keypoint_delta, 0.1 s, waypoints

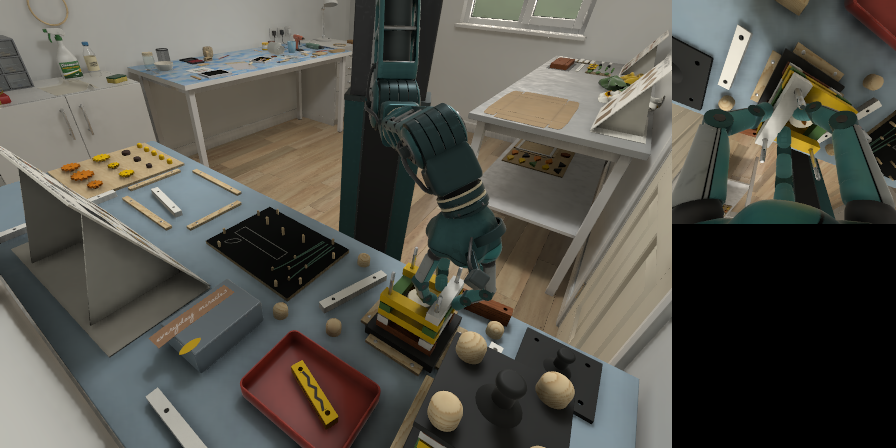R 178 393 371, -2 100 1, -79 -2 62, 25, tips 0 -23 152, 17 10 152, -17 10 151. Base. Camera 501, 2 58 81, 100 -3 0

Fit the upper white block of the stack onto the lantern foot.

R499500501490499508513500489t500506498i500497499m501497500 B500500501
